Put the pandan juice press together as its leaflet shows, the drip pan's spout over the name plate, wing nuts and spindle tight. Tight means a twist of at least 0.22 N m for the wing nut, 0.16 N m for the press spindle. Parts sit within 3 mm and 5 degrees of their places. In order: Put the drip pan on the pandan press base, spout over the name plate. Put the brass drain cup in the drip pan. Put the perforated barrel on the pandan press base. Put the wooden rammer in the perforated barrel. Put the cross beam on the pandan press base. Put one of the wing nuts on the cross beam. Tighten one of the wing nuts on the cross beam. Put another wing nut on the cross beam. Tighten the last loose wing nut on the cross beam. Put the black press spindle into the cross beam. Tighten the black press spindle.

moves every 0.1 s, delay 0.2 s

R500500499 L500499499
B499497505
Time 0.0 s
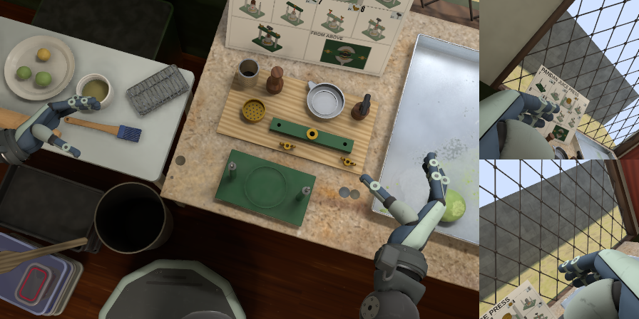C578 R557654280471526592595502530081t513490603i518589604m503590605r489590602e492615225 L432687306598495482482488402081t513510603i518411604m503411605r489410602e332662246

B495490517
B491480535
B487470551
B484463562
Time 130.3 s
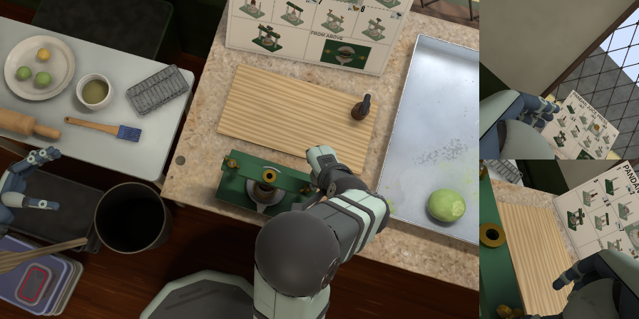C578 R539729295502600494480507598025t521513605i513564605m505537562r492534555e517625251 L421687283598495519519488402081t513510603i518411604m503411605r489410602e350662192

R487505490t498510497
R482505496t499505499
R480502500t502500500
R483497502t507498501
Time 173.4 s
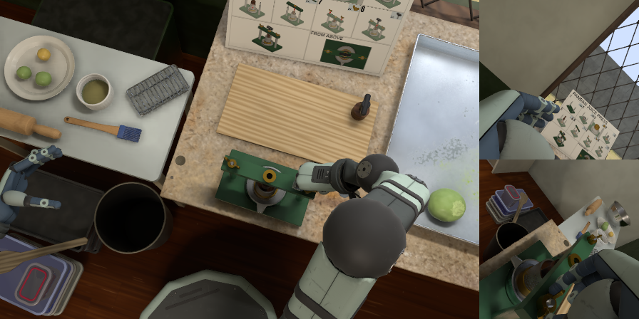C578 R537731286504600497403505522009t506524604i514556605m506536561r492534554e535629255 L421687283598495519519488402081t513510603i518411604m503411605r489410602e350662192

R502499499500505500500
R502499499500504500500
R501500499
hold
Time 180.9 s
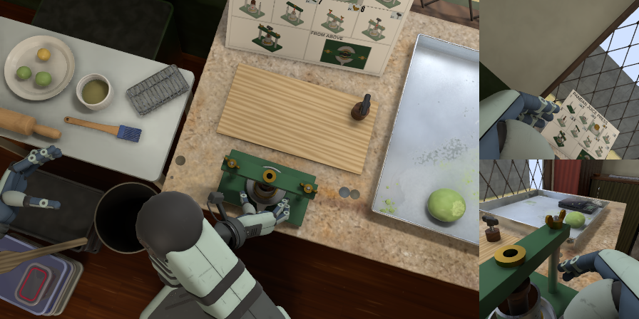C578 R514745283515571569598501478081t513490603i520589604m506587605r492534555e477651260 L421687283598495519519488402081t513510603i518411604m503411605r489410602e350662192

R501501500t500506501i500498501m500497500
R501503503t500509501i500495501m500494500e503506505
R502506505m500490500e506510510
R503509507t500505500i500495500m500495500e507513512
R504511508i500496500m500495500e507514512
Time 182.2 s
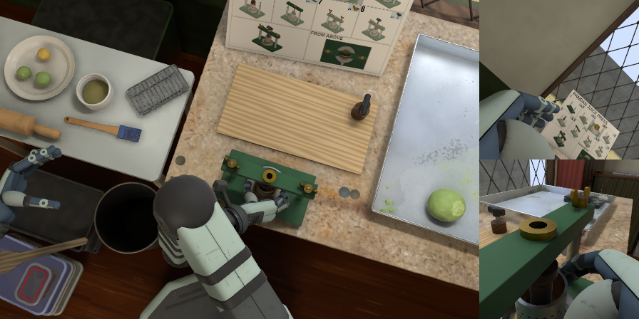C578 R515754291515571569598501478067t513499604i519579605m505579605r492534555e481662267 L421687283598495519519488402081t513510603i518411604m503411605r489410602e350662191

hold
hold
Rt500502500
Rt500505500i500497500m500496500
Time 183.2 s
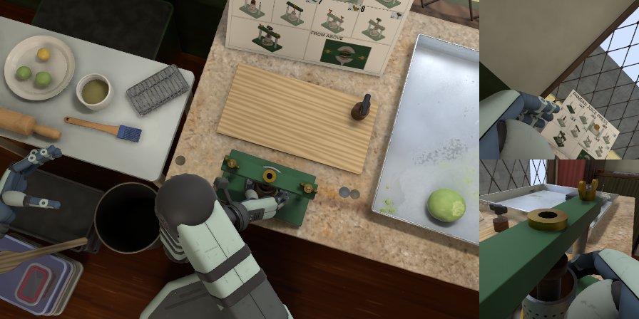C578 R516756292515570570598501478054t513507604i519574605m505573605r492534555e481664268 L421687283598495519519488402081t513510603i518411604m503411605r489410602e350662191

Rt500499500i500496500m500495500
Rt500499500i500495500m500500499
Ri500495500
Rt500501500i500500499m500499500
Rt500508500i500498500m500496500r500500499
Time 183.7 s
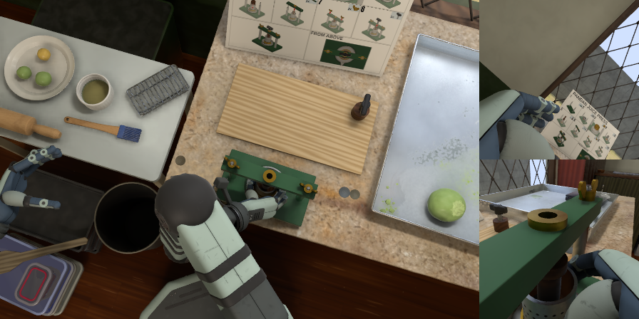C578 R516756292515570570598501478049t512507604i520568606m505569605r492534555e481664268 L421687283598495519519488402081t513510603i518411604m503411605r489410602e350662191

Rt501513499i499496499m500493499r500500497
Rt501516499i499493500m500493499
Rm500493499
Rt501516498i499492499m500492498r500500498
Rt501515498r500500498
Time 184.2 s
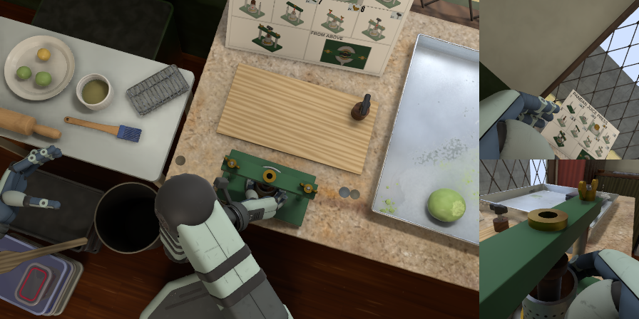C578 R516756292515570570598501478046t513510605i520568605m505568605r492534553e481664268 L421687283598495519519488402081t513510603i518411604m503411605r489410602e350662191

Rr500500498
Rm500492499r500500498
hold
R501500500r500500498
R501500501
hold
Rt500516498r500501499
R502500500500500500500
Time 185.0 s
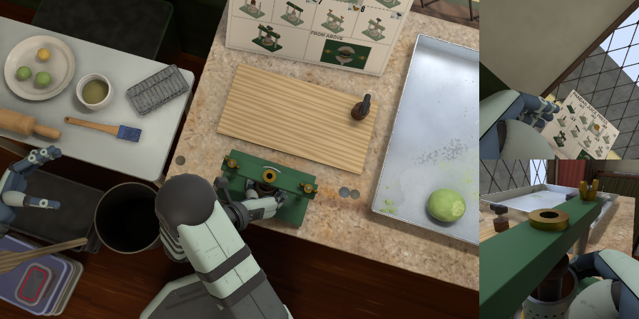C578 R516756293515570569598501478046t513509604i520567605m505567605r492534548e481664268 L421687283598495519519488402081t513510603i518411604m503411605r489410602e350662191

hold
hold
Rr500501499
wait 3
R502500500
hold
hold
Rt500514499i500494500m500493499
R501499499t500506500i500497500m500497500
Rt500499500i499500500m500501500
R501498499i500501500
R501496497
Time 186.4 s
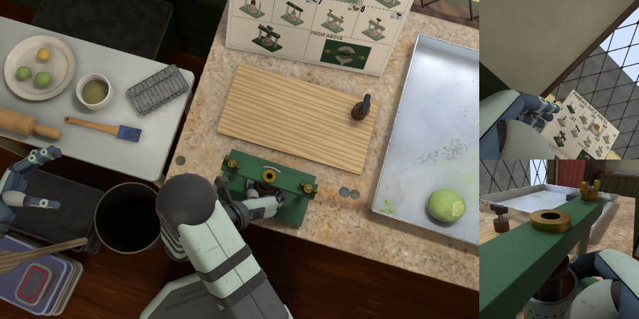C578 R516756293515570569598500478046t512509605i520568605m505568605r492536547e481663268 L421687283598495519519488402081t513510603i518411604m503411605r489410602e350662192

R499493492499500499500t500499500i500501500m500501500
R497484482496500499500t500498500i500502500m500502500
R495474474492500498500t500495500i500506500m500506500r500500501
R495462475488500497500t500494500i500508500m500508500r500499504
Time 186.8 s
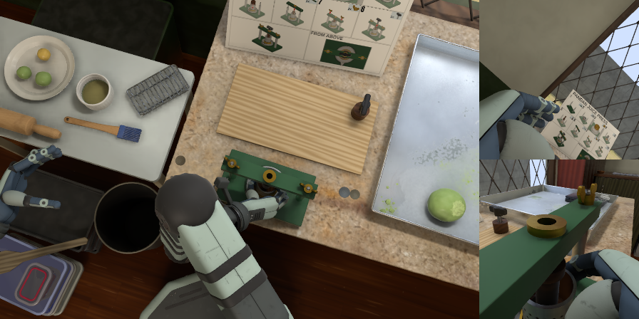C578 R516754291516571568598499478050t512507605i520569605m505569605r492536547e481660267 L421687283598495519519488402081t513510603i518411604m503411605r489410602e350662191

R496455483486500496500
R500454500487500496500r500499505
R504458517489500497500r500499505
R510467533495501499500e520474486
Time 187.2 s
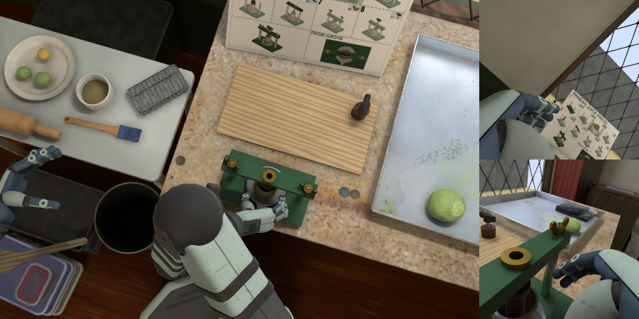C578 R513738282518581556598492479063t512502605i520577605m505577605r492535551e488640258 L421687283598495519519488402081t513510603i518411604m503411605r489410602e350662191

R514478543502501501500e512487493
R517490547510500502500r500500501e509501506
R520500547514499503500
R523510544515499503500
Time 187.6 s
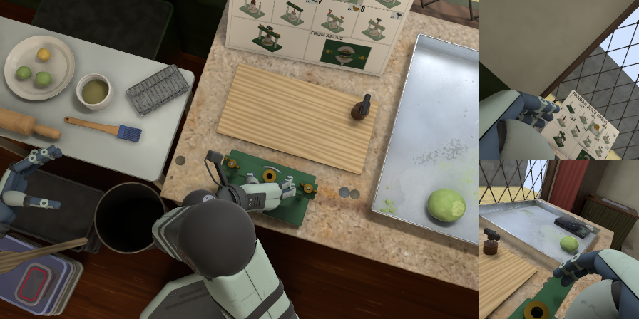C578 R516726293519584551597490479064t512501605i520577605m505577605r492534555e494633255 L421687283598495519519488402081t513510603i518411604m503411605r489410602e350662192

R524515540513500504500
R519514531510500503500
R513509520
R507505509
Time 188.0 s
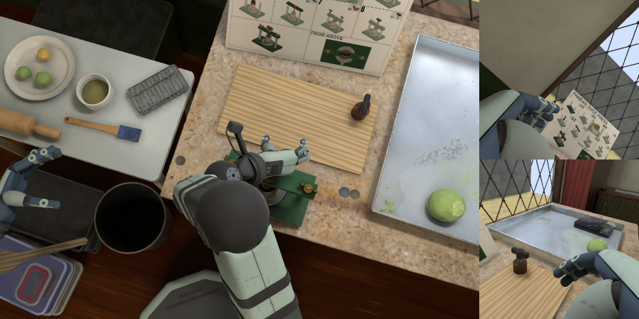C578 R525729313516574566598498478064t512501605i520577605m505577605r492534555e499638262 L421687283598495519519488402081t513510603i518411604m503411605r489410602e350662192

R503501502
R501500499501500500500
hold
hold
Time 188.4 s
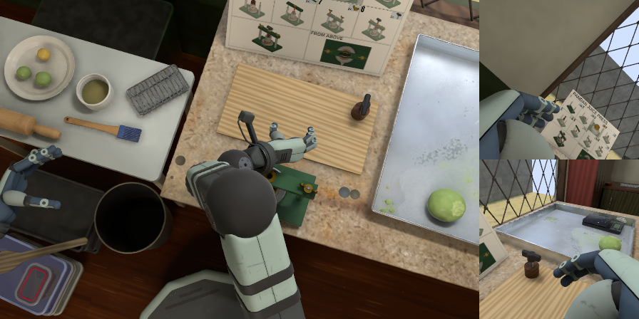C578 R529731319515571569598500478064t512501605i520577605m505577605r492534555e501642266 L421687283598495519519488402081t513510603i518411604m503411605r489410602e350662191

hold
hold
R500499498
hold
R500499499
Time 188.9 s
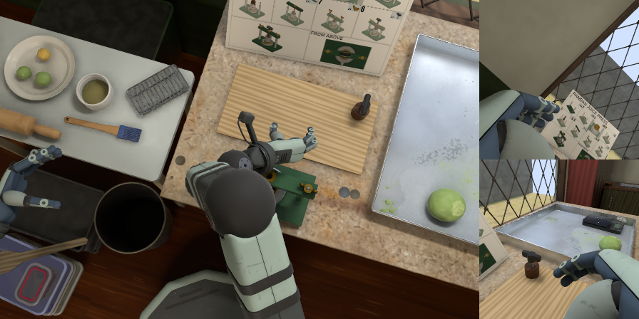C578 R529731318516570569598500478064t512501605i520577605m505577605r492534555e500642266 L421687283598495519519488402081t513510603i518411604m503411605r489410602e350662191

hold
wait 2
B501497497
B503487487
B506472474
